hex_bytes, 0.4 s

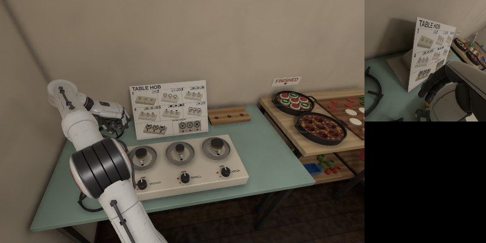R -319 607 624, 2 100 -1, 84 -1 54, 26, tips 21 43 176, 34 90 178, 9 90 178, -14 57 94, -30 56 85. Base. Camera 762, 0 67 74, 100 0 0

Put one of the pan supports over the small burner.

C377E19367F9800576CE4800800800800800800800800800800800800800800800800800800
